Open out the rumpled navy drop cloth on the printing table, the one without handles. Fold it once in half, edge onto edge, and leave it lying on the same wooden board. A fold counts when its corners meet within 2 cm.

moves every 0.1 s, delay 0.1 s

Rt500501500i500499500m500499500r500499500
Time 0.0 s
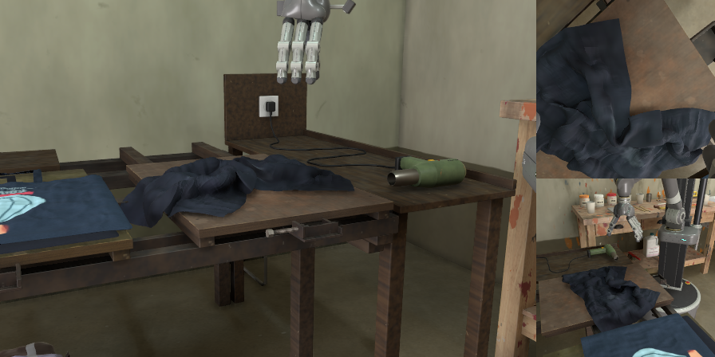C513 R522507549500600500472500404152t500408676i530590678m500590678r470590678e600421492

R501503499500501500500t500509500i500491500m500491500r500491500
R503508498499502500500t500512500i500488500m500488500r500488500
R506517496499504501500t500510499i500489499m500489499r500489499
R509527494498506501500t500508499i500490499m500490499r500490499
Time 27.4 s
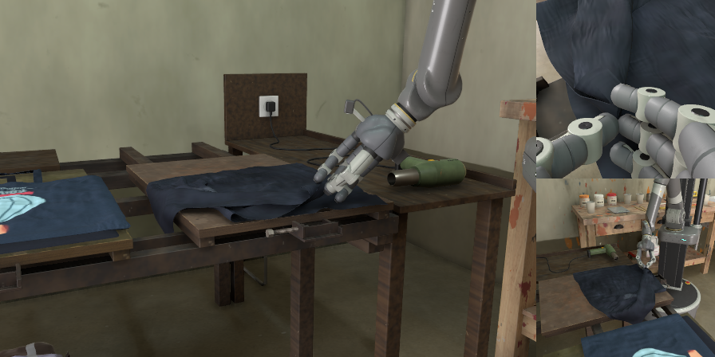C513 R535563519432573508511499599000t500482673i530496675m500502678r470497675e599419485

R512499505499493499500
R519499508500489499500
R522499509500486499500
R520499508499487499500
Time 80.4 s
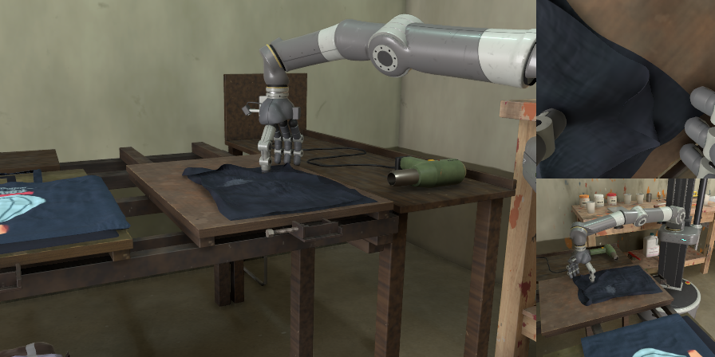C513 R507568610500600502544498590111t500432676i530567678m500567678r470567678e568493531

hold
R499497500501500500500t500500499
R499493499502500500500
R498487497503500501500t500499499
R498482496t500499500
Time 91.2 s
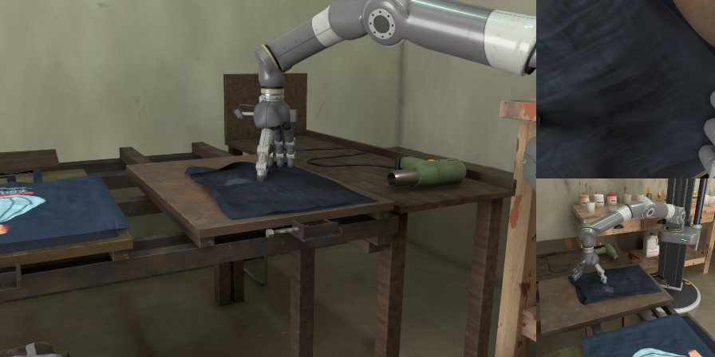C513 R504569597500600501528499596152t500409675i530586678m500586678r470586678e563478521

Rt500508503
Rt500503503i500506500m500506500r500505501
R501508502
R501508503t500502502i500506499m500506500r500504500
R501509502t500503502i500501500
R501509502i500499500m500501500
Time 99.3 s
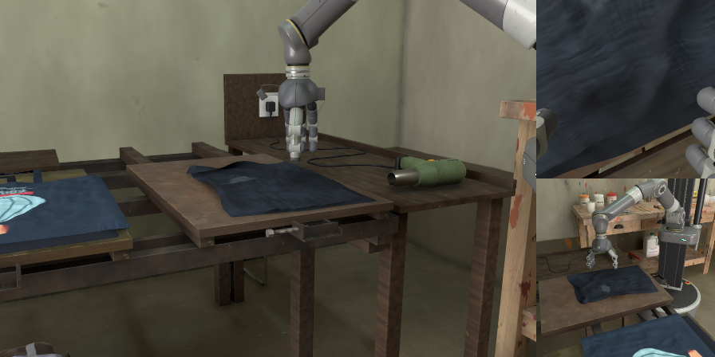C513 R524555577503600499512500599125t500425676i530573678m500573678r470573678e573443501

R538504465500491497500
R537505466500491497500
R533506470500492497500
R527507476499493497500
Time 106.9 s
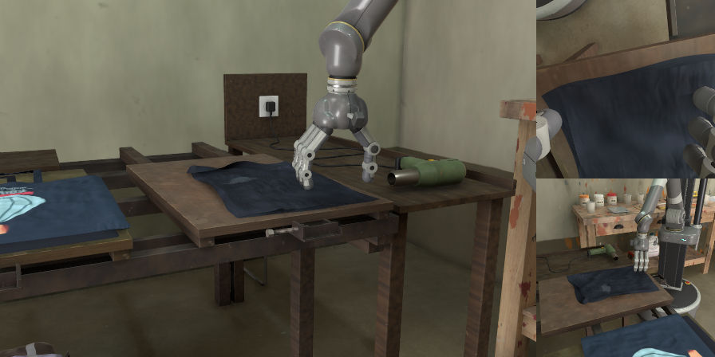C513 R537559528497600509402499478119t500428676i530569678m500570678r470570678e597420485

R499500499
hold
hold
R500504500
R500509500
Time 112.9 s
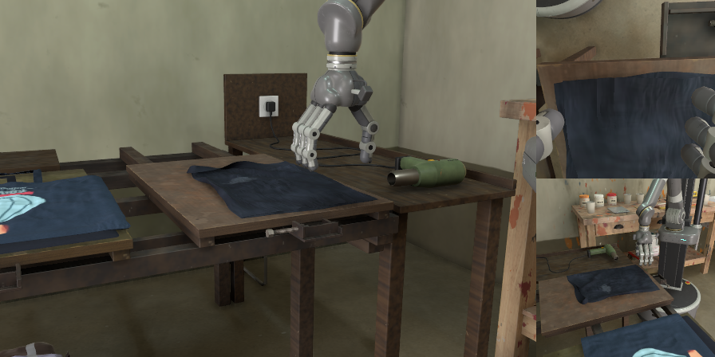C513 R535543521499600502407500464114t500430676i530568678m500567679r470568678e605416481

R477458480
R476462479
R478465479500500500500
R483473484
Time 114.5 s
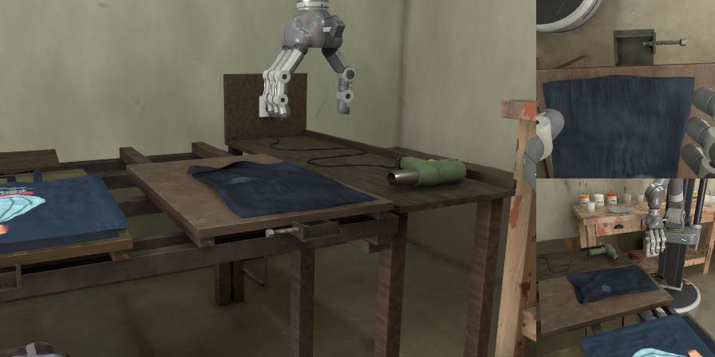C513 R522521510500600500407500464114t500430676i530568678m500567679r470568678e607414476

done
